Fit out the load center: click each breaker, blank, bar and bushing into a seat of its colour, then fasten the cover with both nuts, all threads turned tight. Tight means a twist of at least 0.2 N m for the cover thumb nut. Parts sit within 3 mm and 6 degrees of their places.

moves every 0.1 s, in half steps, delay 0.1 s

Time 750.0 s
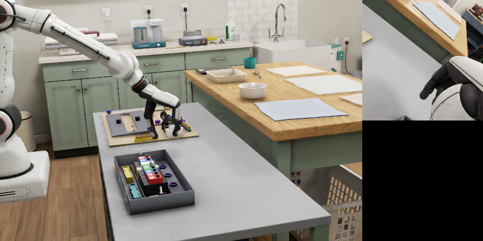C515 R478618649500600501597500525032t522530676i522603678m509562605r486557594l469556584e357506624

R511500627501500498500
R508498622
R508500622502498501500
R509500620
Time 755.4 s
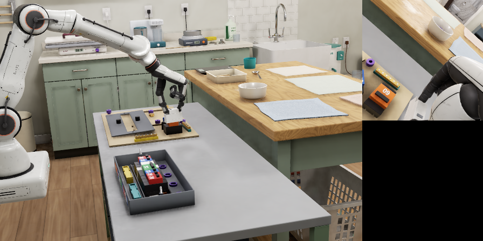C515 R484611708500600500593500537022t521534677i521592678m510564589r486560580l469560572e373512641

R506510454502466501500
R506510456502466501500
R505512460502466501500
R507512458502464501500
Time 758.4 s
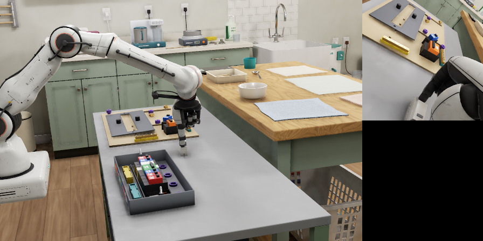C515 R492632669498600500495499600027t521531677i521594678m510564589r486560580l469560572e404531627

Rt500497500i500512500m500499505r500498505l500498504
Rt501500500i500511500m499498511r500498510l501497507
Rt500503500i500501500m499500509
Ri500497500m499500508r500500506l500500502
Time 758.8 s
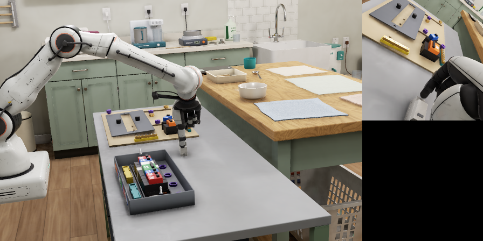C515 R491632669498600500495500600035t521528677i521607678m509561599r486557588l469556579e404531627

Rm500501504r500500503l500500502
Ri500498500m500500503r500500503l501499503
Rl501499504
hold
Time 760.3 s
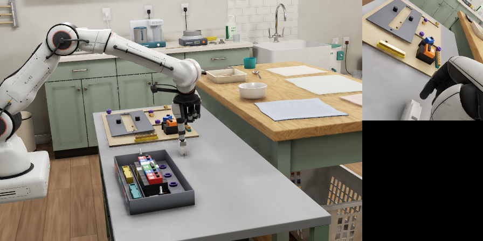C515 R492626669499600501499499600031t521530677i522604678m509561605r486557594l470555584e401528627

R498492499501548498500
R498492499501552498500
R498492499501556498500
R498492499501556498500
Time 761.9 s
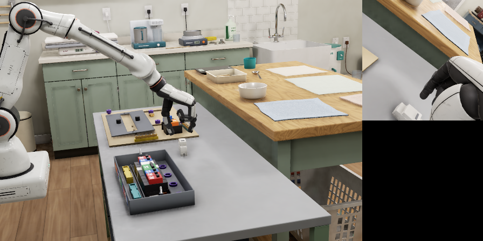C515 R491623669500600502598499522031t521530677i522604678m509561605r486557594l470555584e372511631

R498496499498532499500
R500496500498538499500
R500496500498546501500
R500494500496552501500
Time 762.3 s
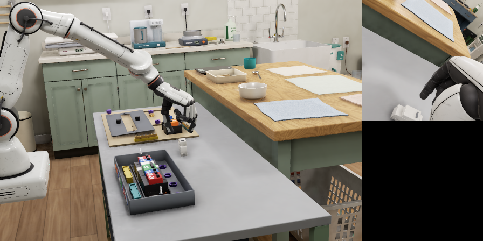C515 R491622669500600502600500496031t521530677i522604678m509561605r486557594l470555584e372511633

R500494500496554499500
R500496500498556499500
R498496499498556501500
R498496499498556501500
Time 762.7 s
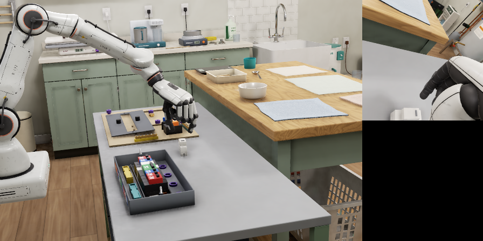C515 R492621669501600502590500457031t521530677i522604678m509561605r486557594l470555584e375513638

R498496499498556501500
R501496498498556501500
R501498496498556501500
R499500496498556501500
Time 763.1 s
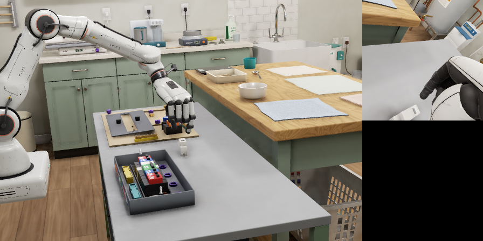C515 R492620669501600501564500423031t521530677i522604678m509561605r486557594l470555584e382518644

R499502498499556502500
R501504498499550502500
R501506498499544504500
R499510498499532504500
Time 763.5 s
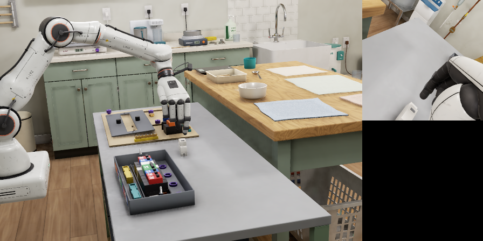C515 R492620668501600501528500404031t521530677i522604678m509561605r486557594l470555584e391525650

R499514498499520502500
R499512498500510500500
hold
hold
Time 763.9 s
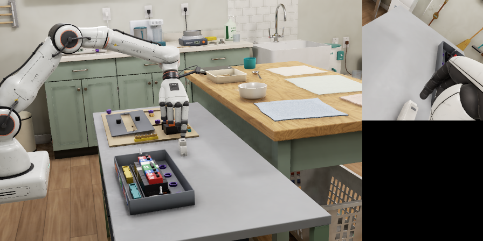C515 R492623668500600500511500401031t521530677i522604678m509561605r486557594l470555584e397531652

R498514499
R500528500t501503500i500497500
R501534498499500502500t501504499r500500499
R499528498t501508499i501492499m500500497r500500497l500501498
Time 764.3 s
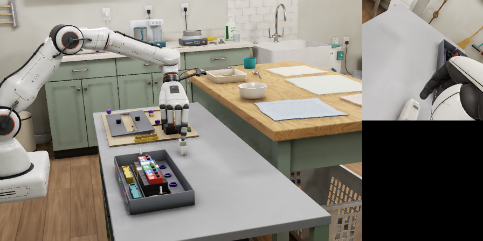C515 R492627668500600500511500401030t521530677i522603678m509561605r486557594l470555584e398532653

R499524498t500501500i500498500m500501500r499500500l500500501
R498518499t500505499i500494499m500500499r500500499l500500499
Rt499497500i499502500m500500502r500500501l500500501
Rr500500501
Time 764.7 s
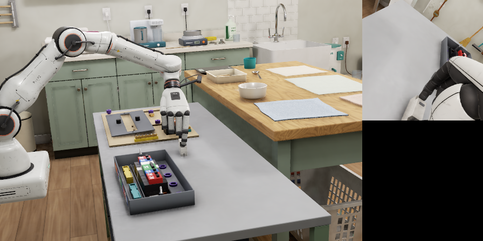C515 R493632668499600500511500401023t522536676i522598678m509562604r486557593l470556584e399534654

Rt500499500i500499500
Rt500507499i500493499m500500498r500500498l501500499
R499500498t501513498i501488498m500500495r500500496l501501496
Rt501514497i501487497r500500496
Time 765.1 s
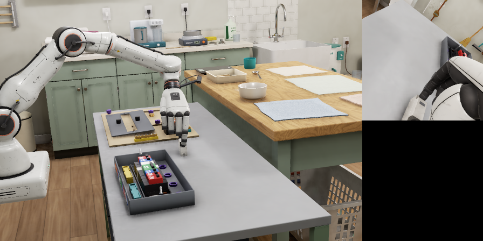C515 R492632668500600500511500401023t522535676i522597678m509561604r486557593l470556584e399534654

Ri501487497m500500495r500500496l501501496
Rm500500496r500500496l501501497
Rm500500496r500501496l501501497
Rm500500496r500501496l500501497
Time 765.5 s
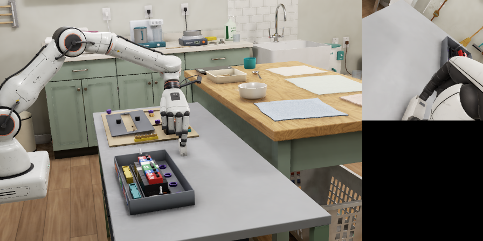C515 R493632668500600500511500401020t522537676i522595677m509562598r486557588l470557579e399534654

Rm500500496r500501496l500501497
R499496498m500500496r500501496l500501497
R499476498502498501500m500501496r499501497l500501497
R499448496502494501500
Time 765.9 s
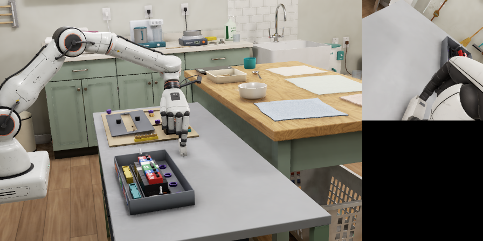C515 R492632668500600500511500401020t522537676i521595677m509562593r486558583l470559575e399534654

R497422489500482500500m500502498r499502498
R493412473500472500500
R486428436500462500500
R482452400500454500500
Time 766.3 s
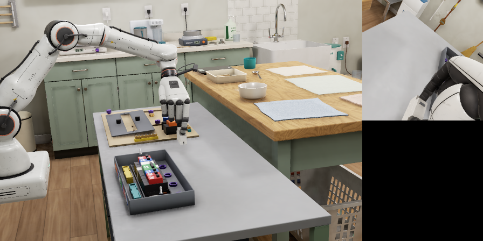C515 R492618666499600500523500403021t522537676i521595677m509564589r486560580l469559573e392526649

R478472382501450498500
R477480380501448498500
R474486381500446500500
R476488384499444498500
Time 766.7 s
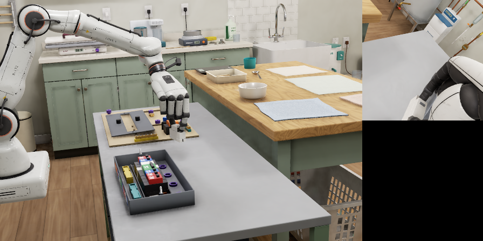C515 R488611643499600501557501418021t522538676i521595677m509564589r485560580l469559573e374512634

R478486390499446498500
R476486396501450498500
R482490414501458498500
R484492427501466498500
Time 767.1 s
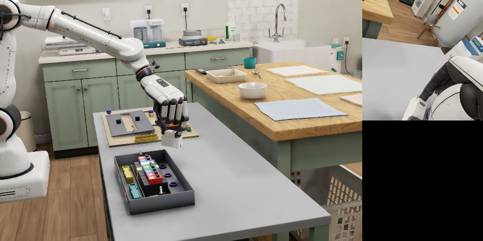C515 R483609620499600501586501448021t522538676i521595677m509564589r485560580l469559573e358506624

R488494437501472498500t500513497r500501499
R488494439499472498500
R487496441498474499500
R487498441500474500500
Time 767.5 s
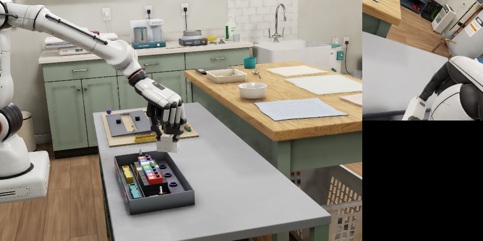C515 R481608606499600500596501471021t521538676i521596677m509564589r486560580l469559573e353505621

R489500441500474500500
R487500441500474500500
R488498439500474500500
R487498432501474498500
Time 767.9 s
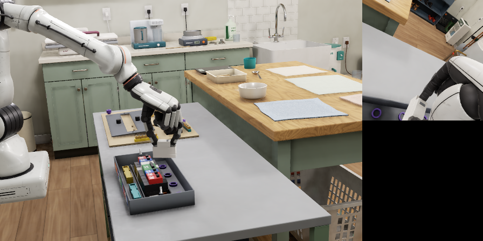C515 R478608593499600500599501490021t521538676i521596677m509564589r486561580l469559573e354506619

R486500430501472498500
R484504423500470500500
R482518414500468500500
R482538421500472500500
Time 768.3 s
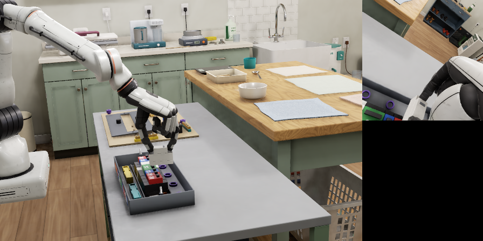C515 R476607580500600500600500508021t521538676i521596677m509564589r486561580l469559573e359507613

R488556451500484500500
R495562480
R497554497
R498536499
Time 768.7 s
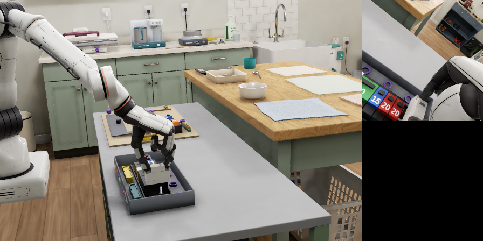C515 R474618566500600501597500525021t521538676i521596677m509564589r486561580l469559573e366510605

R498514501
hold
hold
hold
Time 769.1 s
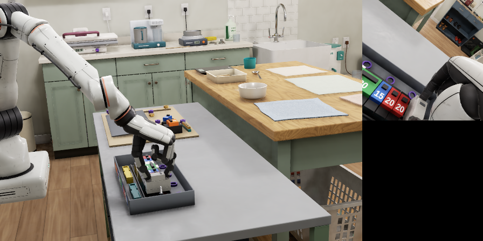C515 R474623566500600500597500524021t521538676i521596677m509564589r486561580l469559573e368511604

hold
hold
R499500502
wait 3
R496502507
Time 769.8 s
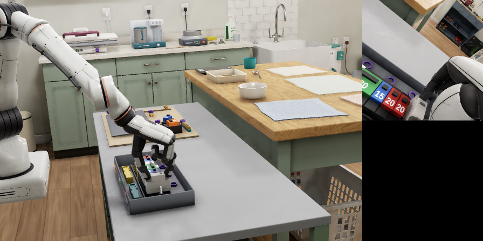C515 R474624566500600500597500524021t521538676i521596677m509564589r486561580l469559573e368511604

R492508512502500499500
R493512511
R497512503
R499510502
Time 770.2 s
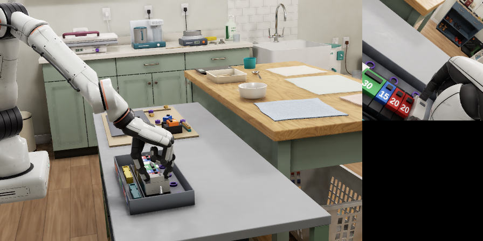C515 R473626568501600501597499524021t521538676i521596677m509564589r486561580l469559573e368511604

R499508502
R498506501
R498506501
hold
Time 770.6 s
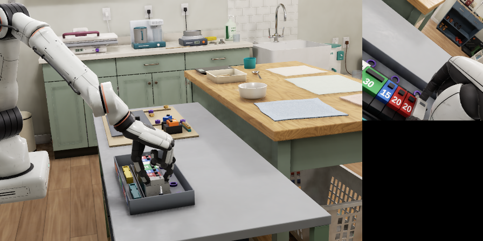C515 R473628568501600501597499524021t521538676i521596677m509564589r486561580l469559573e369511604

hold
hold
R500508500
R500516500
R499522502
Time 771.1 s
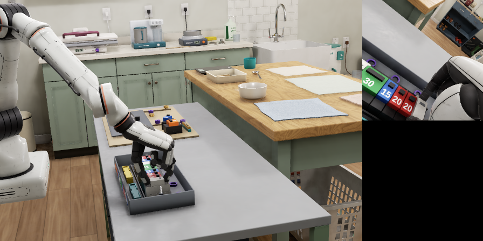C515 R473628568501600501597499524021t521537676i521595677m509564589r486561580l469559573e369511603

R498528501
R498530501
R498532501
R498534501
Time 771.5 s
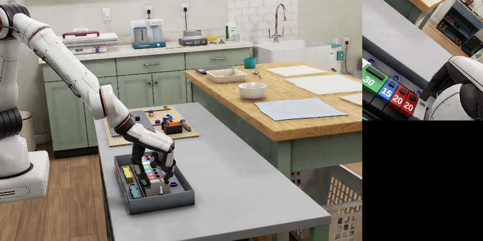C515 R473630568501600501597499524021t521537675i521595677m509564589r486561580l469559573e370512603

R498532501
R498520501
R498510501
R498502501501500498500
R498498501
R498496501
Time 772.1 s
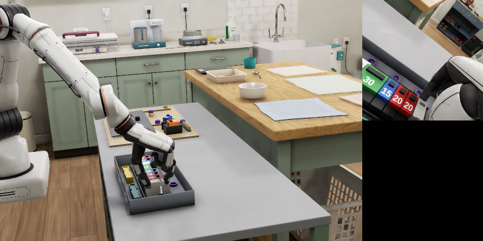C515 R473629568501600502597499524021t521537675i521595677m509564589r486561580l469559573e369512603

hold
Rt502512498
hold
R499496502
hold
R499494502
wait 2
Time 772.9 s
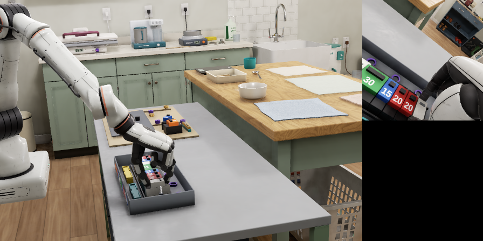C515 R473629568501600502597499524021t521537676i521595677m509564589r486561580l469559573e369511603

hold
R498496501
R498498501t502510498i502491498
Rt501503499i501497499
Rt500499500i500501500
Rt500498500
Rt500498500i500501500
Rt500498500i500502500
Rt500498500i500503500
Rt500498500i500502500m500499502r500499502l500499502
Rt501498500i500502500m500499508r500496504l500500504
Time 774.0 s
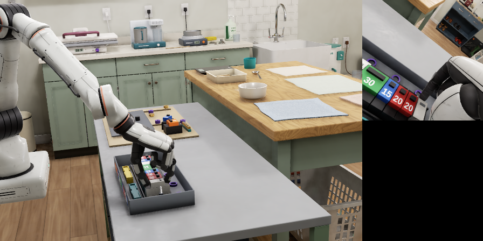C515 R473629568501600502597498524026t520534676i521599678m509564589r486561580l469559573e369511603

Rm500497510r500498508l501497507
Rm500499510r500499506l500499504
Rt500499501m500500507r500500504l501498506
Rm500500503r500500503l501498504
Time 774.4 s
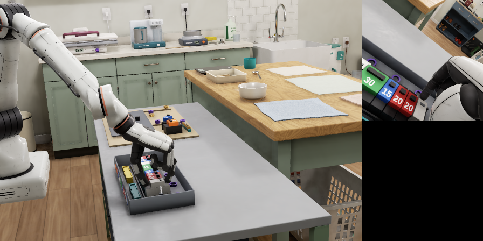C515 R473629568501600502597499524027t521532676i521601678m509561600r486558587l469557579e369511603

R499494502t500498500i500501500m499500503r500500503l501498504
R499472504r500500503l500500502
R499450512m500501502r500500503
R500444546500496500500r500500503l501500501
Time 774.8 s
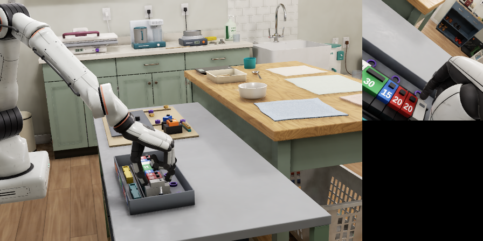C515 R473627568501600502597498524030t521530676i521602678m509561604r486557591l469555584e368511604

R500452583499492502500
R501472612499488502500
R502490629500486500500
R503500633502484501500
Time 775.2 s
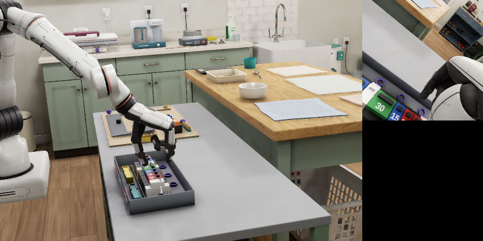C515 R473617584501600501596499529031t521530676i521603678m509562605r486557594l470555585e361508612

R502498631502482501500
R502498631502482501500
R501500633502482501500
R501500633502480501500
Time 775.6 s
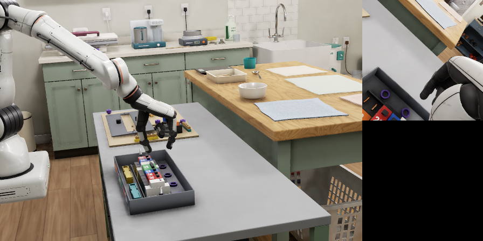C515 R474617612500600500591500541031t521530676i521603678m509562605r486557594l470555585e357506618

R503500633502478499500
R504498632504478499500
R501498633504478499500
R501500633502478499500
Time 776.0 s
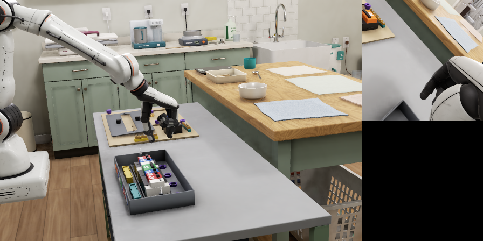C515 R474618641500600500584500555031t521530676i521603678m509562605r486557594l470555585e358506622

R501500633502478501500
R503500633504478501500
R502500631504480499500
R501500633504480499500
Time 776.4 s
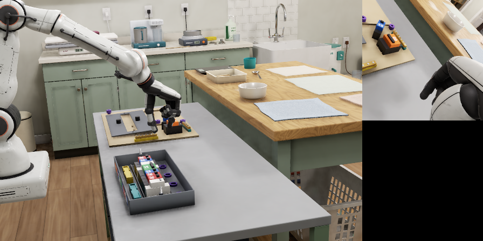C515 R474618670499600499573501568031t521530676i521603678m509562605r486557594l470555585e364508627

R503498635504478499500
R503498633502480499500
R501498633502482499500
R500500631504482499500
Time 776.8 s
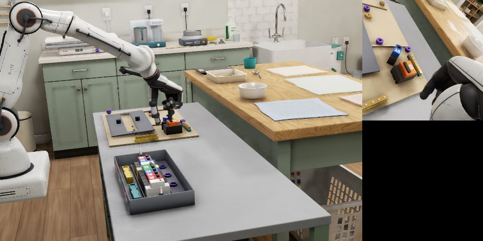C515 R475618699499600499562502578031t521530676i521603678m509562605r486557594l470555585e372511635

R502500629504482499500
R502500623504484499500
R502498616504488499500
R502500598504490499500
